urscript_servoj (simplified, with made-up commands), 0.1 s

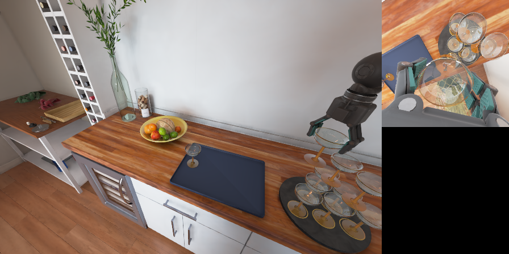R joints 153 31 29 106 -42 -67 77, 690 -228 373, 1 1 -100, -66 -76 -1, 88. Torso joints 742. Base. Camera 131 36 696, 75 35 -56, 42 -91 0
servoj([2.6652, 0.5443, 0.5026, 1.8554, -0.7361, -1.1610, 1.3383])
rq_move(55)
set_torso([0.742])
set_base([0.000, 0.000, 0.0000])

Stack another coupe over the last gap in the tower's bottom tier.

servoj([2.7148, 0.5867, 0.4453, 1.8658, -0.7494, -1.1889, 1.3872])
rq_move(76)
